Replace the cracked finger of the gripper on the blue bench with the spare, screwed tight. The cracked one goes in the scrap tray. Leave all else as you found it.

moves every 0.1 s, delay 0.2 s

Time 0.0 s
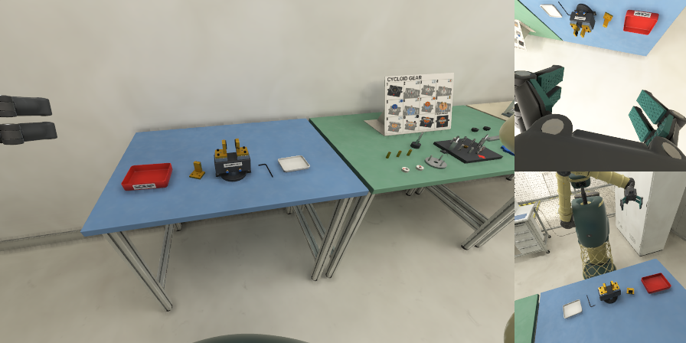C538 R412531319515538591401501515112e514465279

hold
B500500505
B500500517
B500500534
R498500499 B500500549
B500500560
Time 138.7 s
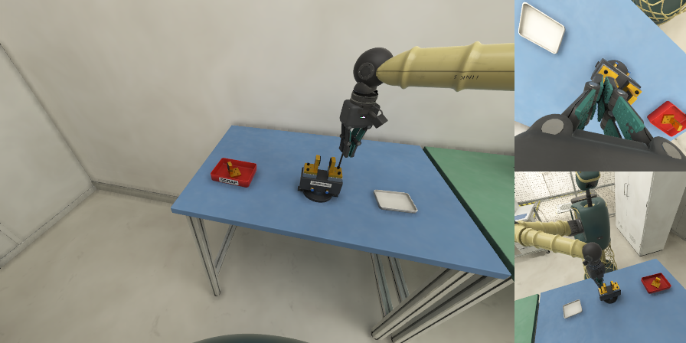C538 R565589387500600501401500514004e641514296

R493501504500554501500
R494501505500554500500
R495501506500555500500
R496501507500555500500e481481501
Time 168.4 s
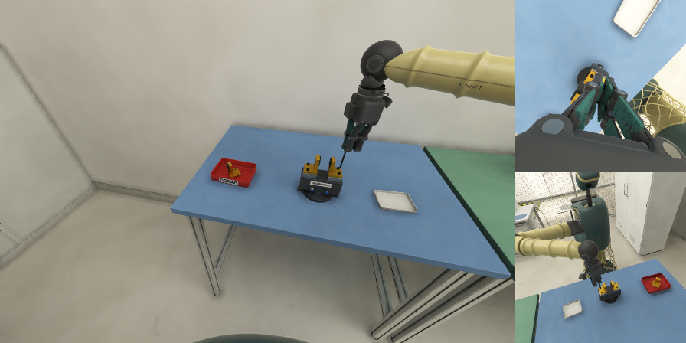C538 R568586387500600500526500403004e650534300

R493499503500447500500
R493500502500447500500
R493501500500450500500
R493500499500455500500e499510506
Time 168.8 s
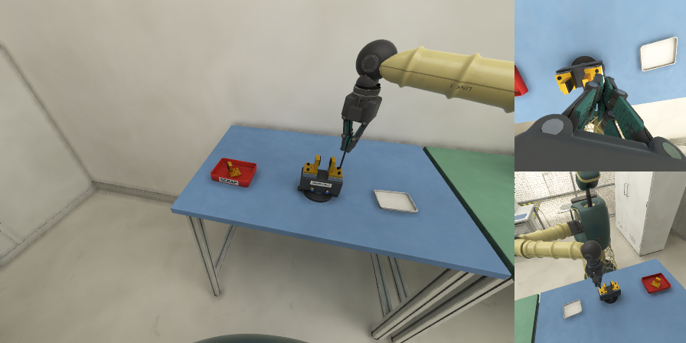C538 R566585389500600500587500450004e649537303

R494501499500467500500
R497502500500484500500
R499501500
hold
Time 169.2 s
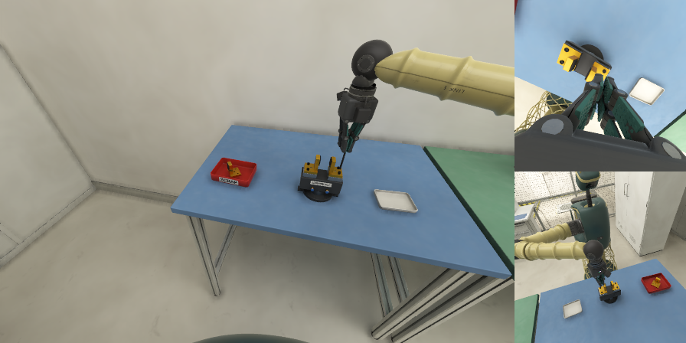C538 R563586389500600500600500506004e649540305

hold
hold
R498501498500488500500
R496502496500476500500
R497503497500479500500
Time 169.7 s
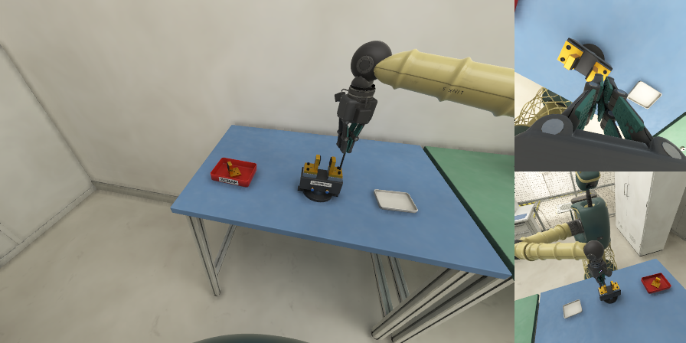C538 R563586389500600500600500509004e649540305

R498504498500488500500
R499504499500498500500
R500504500500505500500
R500502500500505500500
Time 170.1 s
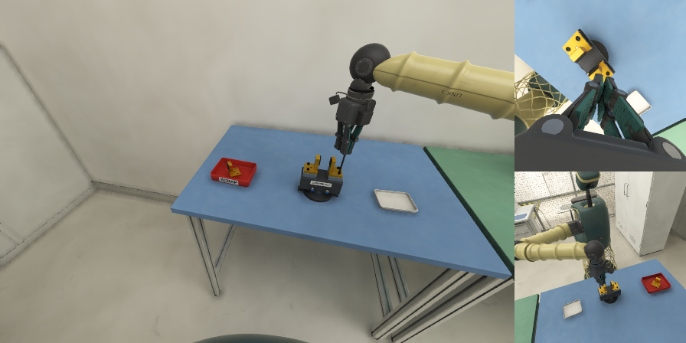C538 R562588387500600500594500534004e649542305

hold
hold
R503501500500523500500
R506501501500545500500
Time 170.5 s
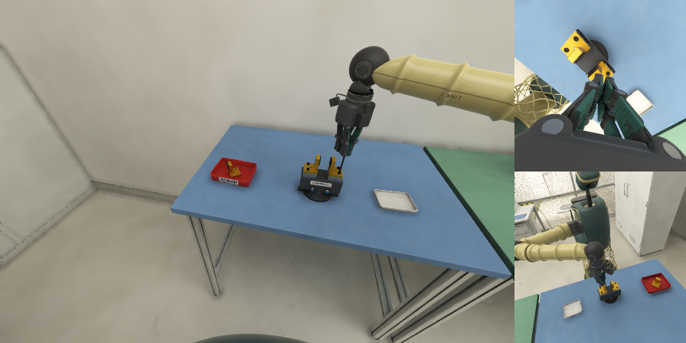C538 R563588388500600500596500529004e649542305

R507501499500553500500e502495495
R507501498500553499500
R506501496500553500500
R505501495500553500500
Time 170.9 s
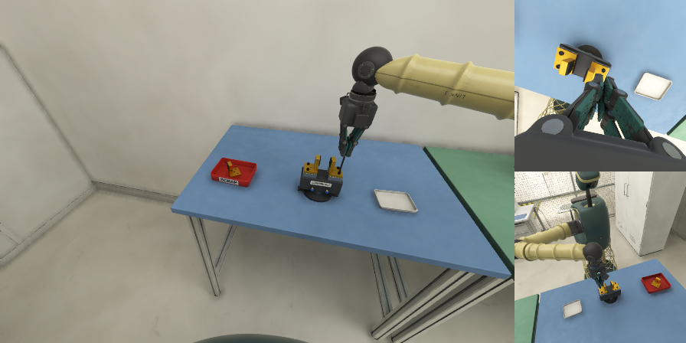C538 R565589387500600500594500467004e650539302

R504501494499552500500
R503501494499551500500e501493494
R501501493499551500500e501493494
R500501493500551500500e500491494
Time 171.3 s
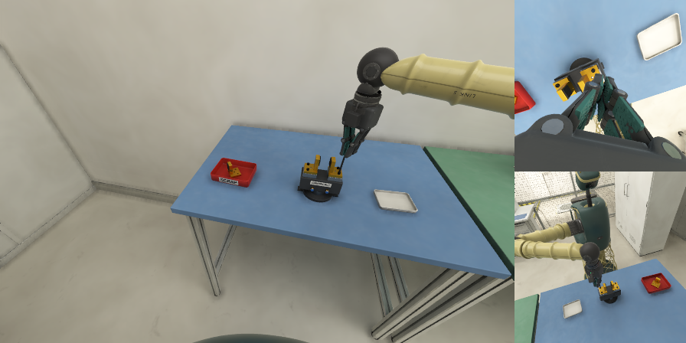C538 R568589385500600500543501410004e651535299

R499501493500551500500e500490494
R497501493499552500500e499490495
R496501494499552500500e497489496
R495501494500551500500e496488496
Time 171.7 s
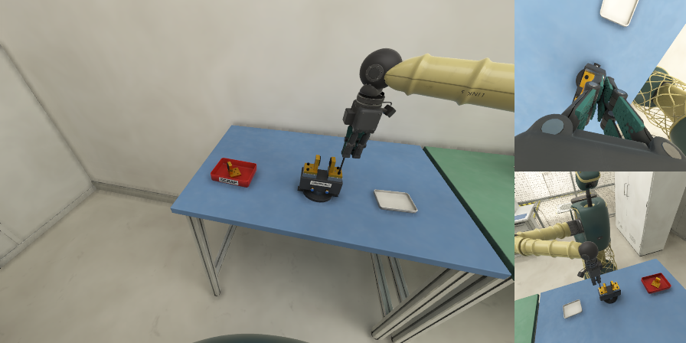C538 R568589382500600501468501405004e651531296

R494501495500551500500e496488497
R493501496500551500500
R493501498499551501500
R492501499499552501500
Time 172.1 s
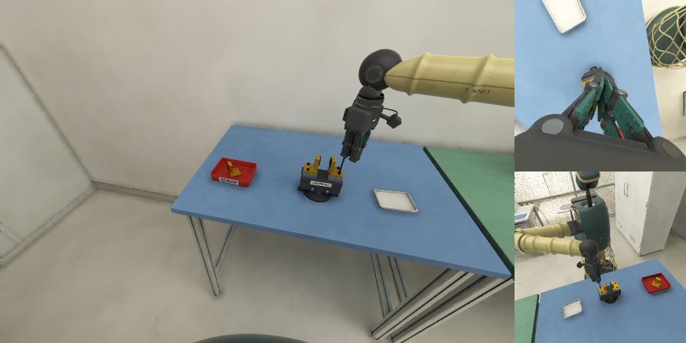C538 R566589380500600501411501454004e650526294

R492501500500551500500
R492501502500551500500e490485501
R493501503500552500500e489486502
R494501505500553501500
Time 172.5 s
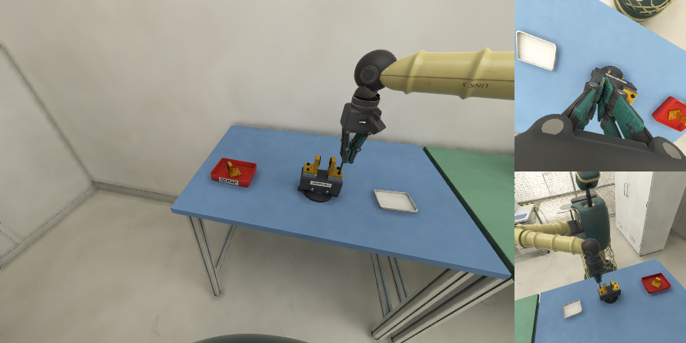C538 R563589380500600501404500529004e645518294

R494501506500553501500
R495501506500554500500
R497501507500554500500
R499501507500555500500e487483500
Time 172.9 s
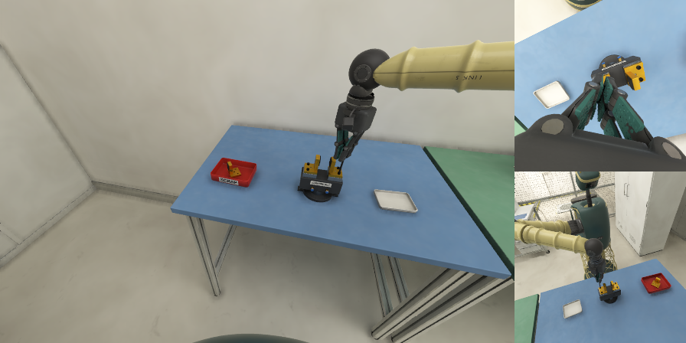C538 R560589382500600500454500589004e639510295

R500500507500552500500
R500497505500532500500
R500493501500506500500
R499493497501478500500
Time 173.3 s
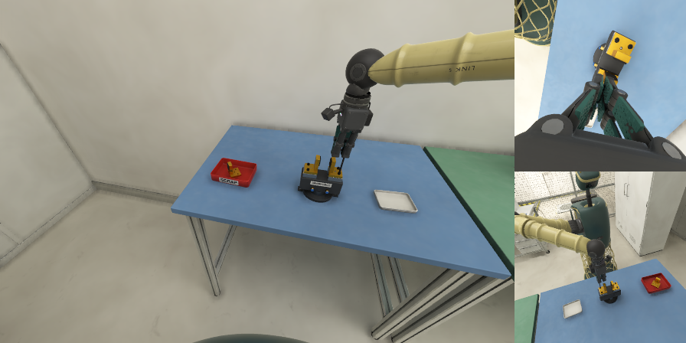C538 R560589385500600499528501596004e634504294

R499497493501456500500
R501500492500447499500
R502500493500446500500e516522501
R502500494500446500500e516523501
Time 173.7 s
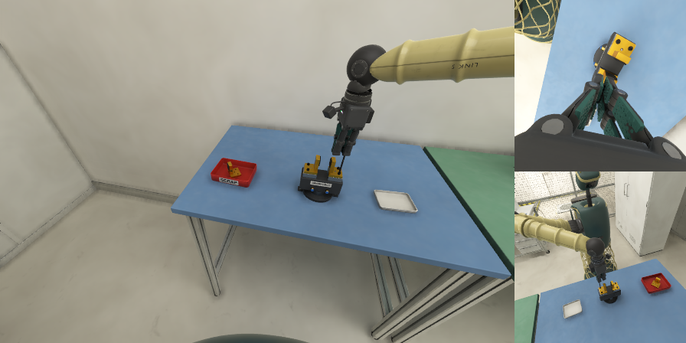C538 R560587383500600500488500599004e638508294

R504500494500446500500e514521501
R505500495499446500500e513519501
R506500497500448500500e512518500
R506500498500448500500e510517501
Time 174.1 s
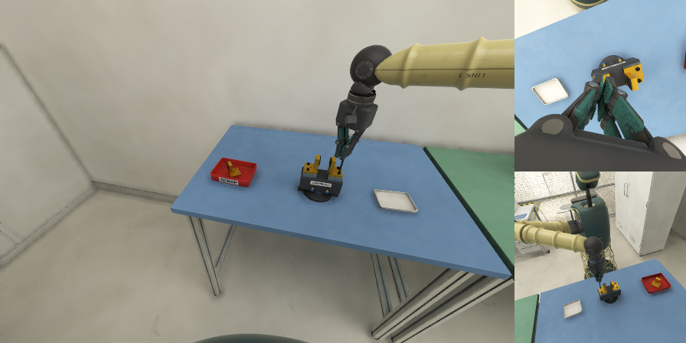C538 R561587380500600500419500559004e645517294

R507500499500448499500e509516501
R507500501500448499500e508515501
R506500502500448500500e507515502
R505499503500448500500e506515503
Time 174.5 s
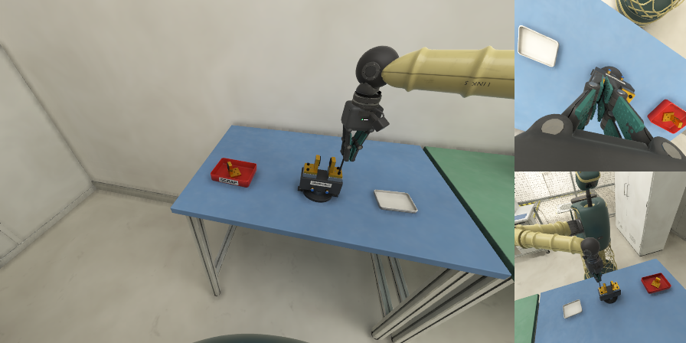C538 R564587380500600500401500485004e649524294

R505500504500449500500
R504500505500450500500
R503500506500449499500
R502500506500449499500
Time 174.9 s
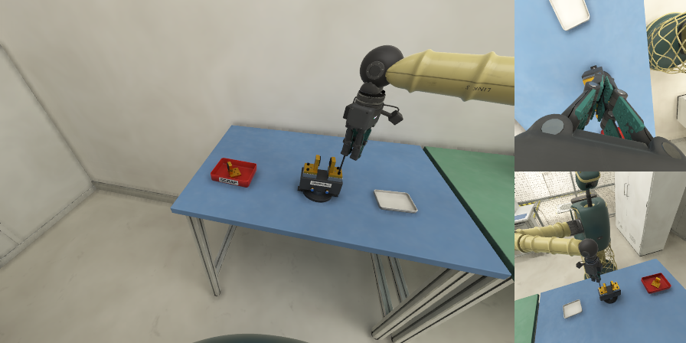C538 R567587381500600500439500420004e651530295

R500500507500449500500
R499500507500448500500e499512509
R497500507500448499500e499512509
R496500506500449499500e498510509
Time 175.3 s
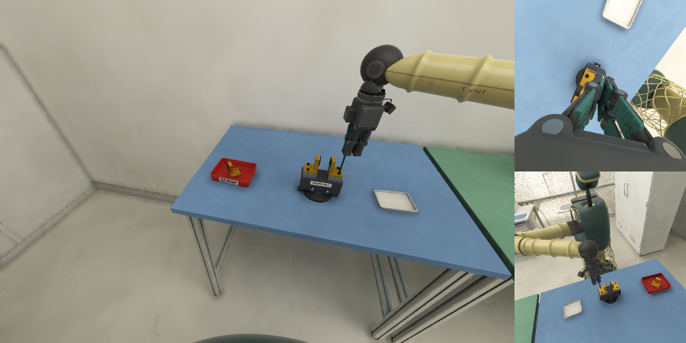C538 R568587384500600500512500401004e651535298

R496500505500455500500
R497501503500474500500
R499503501
R500504499500503500500
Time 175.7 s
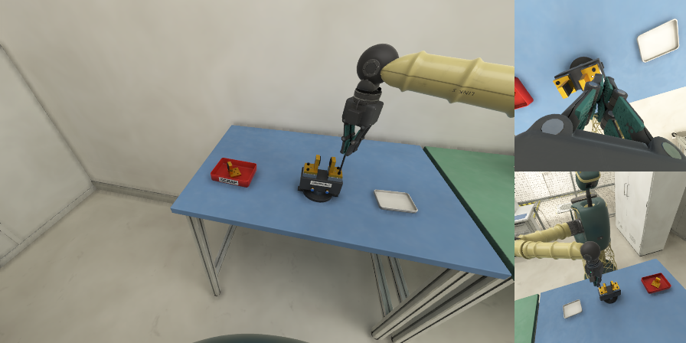C538 R567587387500600500572500431004e651538301

R500504499500507500500
hold
hold
R501501497500522500500
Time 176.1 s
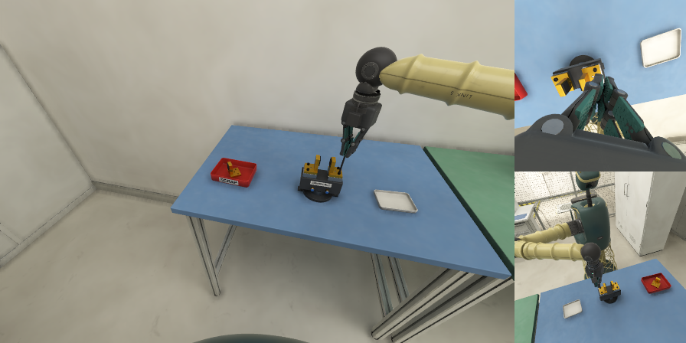C538 R567589387500600500570500428004e651538301

R503501495500543500500
R503501493500551500500
R501501493500551500500e502493493
R500501493500551500500e501494494
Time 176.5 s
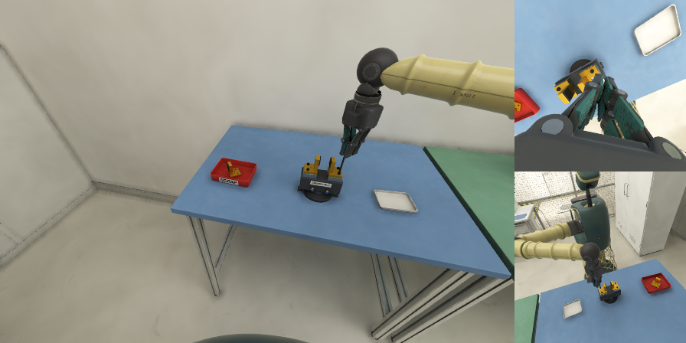C538 R568589385500600500535500406004e651535299

R498501493500551500500e500492494
R497501493500551500500
R496501494500551500500
R495501495500551500500
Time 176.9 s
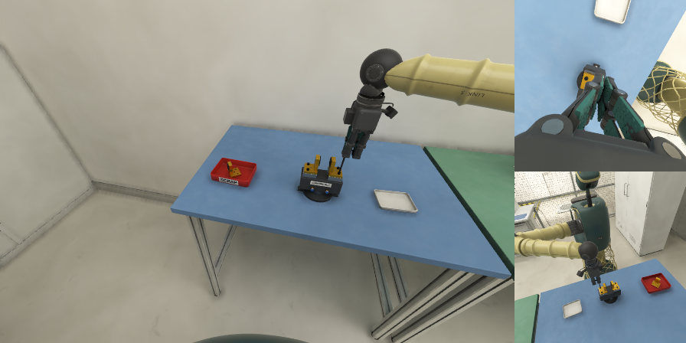C538 R568589382500600501460501408004e651531296

R494501496499551500500
R493501497499552500500e494488500
R492501498500552500500e494488500
R492501500500551500500e493487500
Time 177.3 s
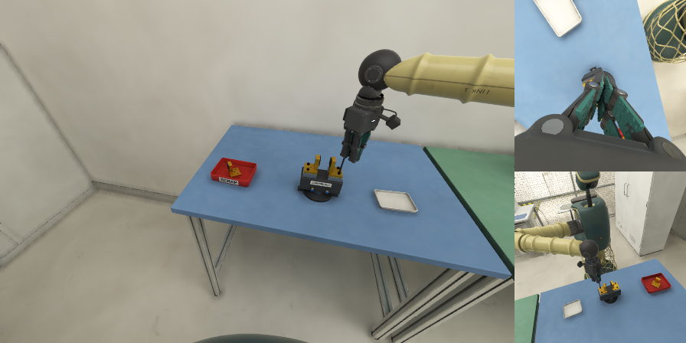C538 R566589380500600500408500462004e649525295

R492501501500551501500
R493501503500551500500
R493501504500551500500
R494501505500553500500
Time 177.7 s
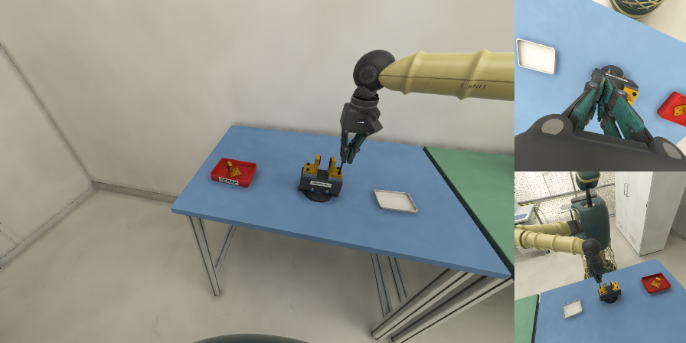C538 R562589380500600500407500537004e645519295

R495501506501554500500e488484501
R496501507501554500500
R498501507500554500500
R499501508500555500500
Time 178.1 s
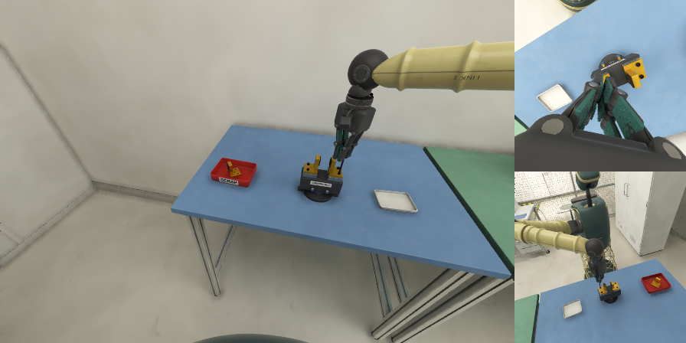C538 R560589382500600500462500592004e640511295

R500499506501545500500
R500495503501523500500
R500493499500495500500
R499495496500468499500e510513501
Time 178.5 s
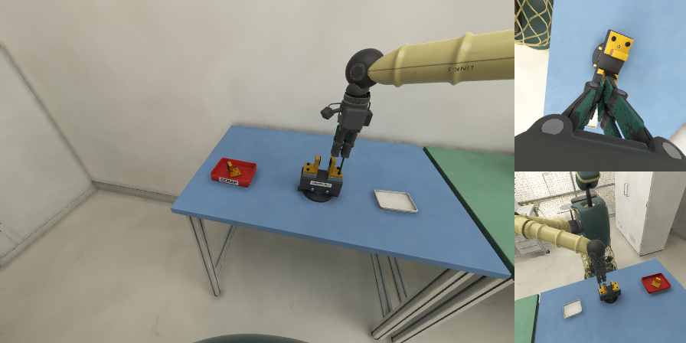C538 R560589385500600500530500595004e635504294

R500499493500451499500
R501500493500446500500
R502500493500446500500
R503500493500446500500
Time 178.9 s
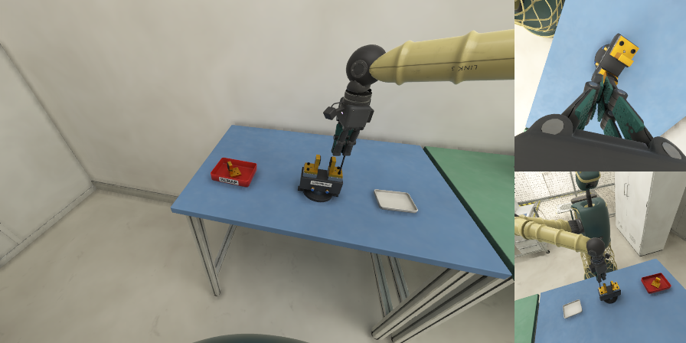C538 R560587383501600500480500598004e640511294

R504500494499446500500
R506500496499447500500e513520501
R506500498500448500500e513520501
R506500499500448500500e511518501
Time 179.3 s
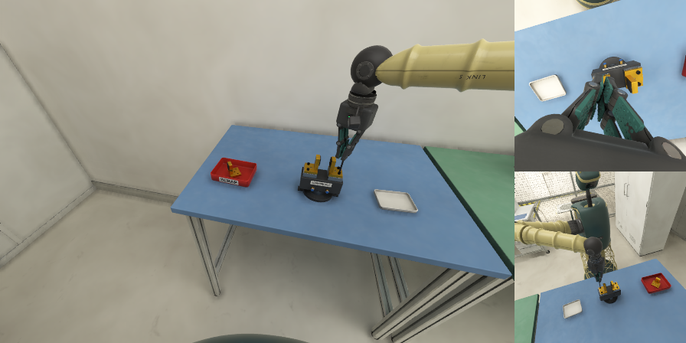C538 R562587380500600500415500553004e645519294

R507500499500448500500e509517501
R506500501500448500500
R506499503500448500500
R505500504500448499500
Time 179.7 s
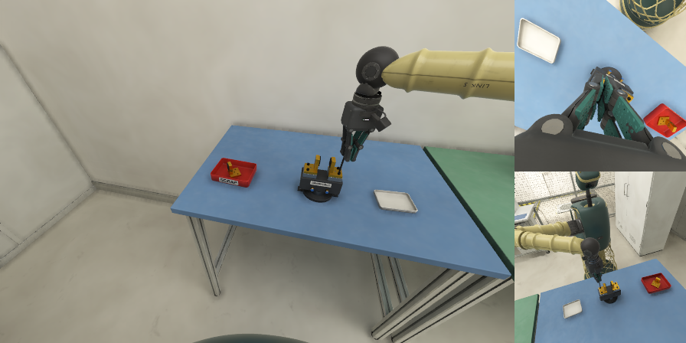C538 R565587380500600500403500478004e650526294

R504500504500449499500
R503500505500450500500e503514505
R503500506500449500500e503514506
R502501507500448500500e501512507
